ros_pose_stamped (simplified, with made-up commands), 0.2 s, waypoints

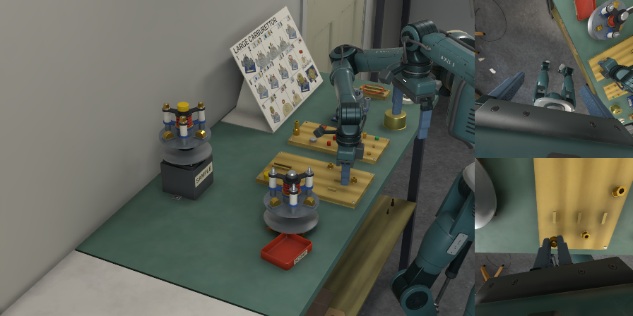R 354 -185 67, 0 0 -100, -51 -86 0, 14. L 340 93 393, 0 0 -100, 0 -100 0, 110. Base. Camera 1136 1393 1198, -24 -82 -52, -96 29 -2
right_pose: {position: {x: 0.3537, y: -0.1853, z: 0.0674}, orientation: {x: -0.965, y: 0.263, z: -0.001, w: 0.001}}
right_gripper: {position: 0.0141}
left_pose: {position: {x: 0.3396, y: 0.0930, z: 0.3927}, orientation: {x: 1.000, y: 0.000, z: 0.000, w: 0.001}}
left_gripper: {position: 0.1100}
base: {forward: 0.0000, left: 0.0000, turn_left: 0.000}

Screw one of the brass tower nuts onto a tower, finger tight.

right_pose: {position: {x: 0.3833, y: -0.1724, z: 0.1056}, orientation: {x: -0.989, y: 0.145, z: -0.001, w: 0.002}}
right_gripper: {position: 0.0085}
left_pose: {position: {x: 0.3399, y: 0.0931, z: 0.3926}, orientation: {x: 1.000, y: 0.000, z: 0.000, w: 0.001}}
base: {forward: 0.0002, left: 0.0001, turn_left: 0.000}
